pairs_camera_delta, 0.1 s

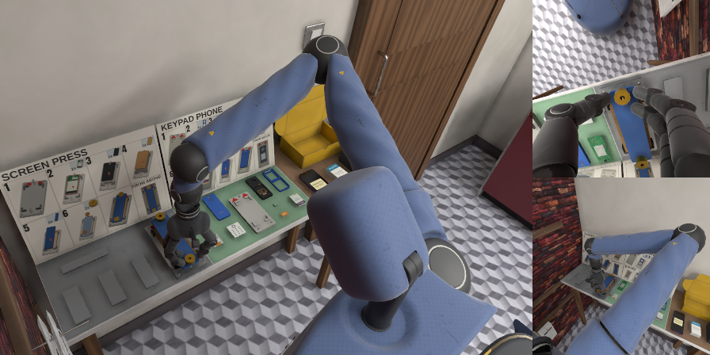R -213 216 1182, -9 72 69, -95 14 -28, 34, tips 0 -29 177, 15 28 178, -15 28 178. Base. Camera 1057, 9 -72 -69

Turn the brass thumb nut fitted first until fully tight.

position x=+0 y=-10 z=-10 rotation rx=+0.4 ry=-1.1 rz=+0.4 grip=+12 thumb thumb_x=+0 thumb_y=-10 thumb_z=+0 index index_x=+0 index_y=+9 index_z=+0 middle middle_x=+0 middle_y=+9 middle_z=+0 | base forward=+0 left=+0 turn_left=+0.0
